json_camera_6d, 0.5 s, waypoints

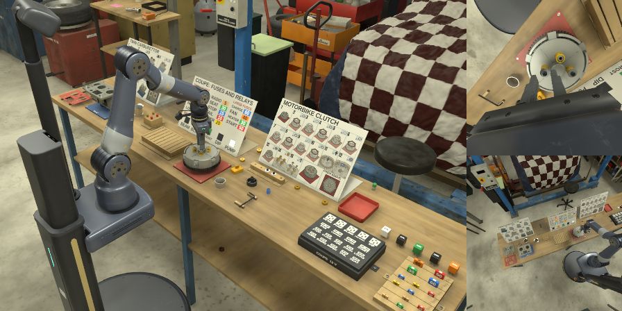R -136 -47 1836, 0 83 55, -34 -52 78, 28. Base. Camera 1099, 0 -84 -55
{"arm": {"position": [-0.136, -0.047, 1.836], "rotation": [-0.939, 0.189, -0.288, -0.344, -0.518, 0.783], "gripper": 0.028}, "base": [0.000, 0.000, 0.000]}

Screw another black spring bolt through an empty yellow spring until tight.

{"arm": {"position": [-0.137, -0.031, 1.846], "rotation": [-0.940, 0.186, -0.285, -0.341, -0.519, 0.784], "gripper": 0.028}, "base": [0.000, 0.000, 0.000]}
